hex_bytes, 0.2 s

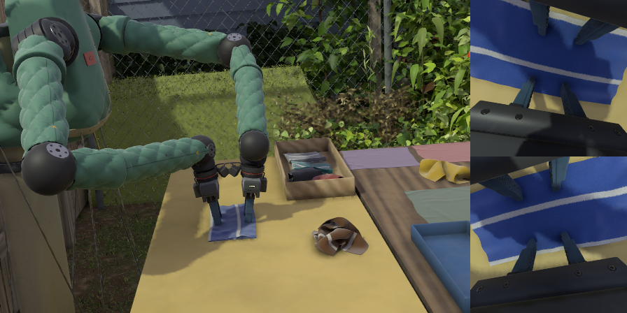R -102 662 1726, 15 99 1, 2 1 -100, 46. L -13 661 1727, -15 99 -1, -2 0 100, 46. Base. Camera 679, -2 27 96, 100 8 0

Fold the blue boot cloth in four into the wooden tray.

7FF7FE8158008008009498037FC81780080080094D800800800
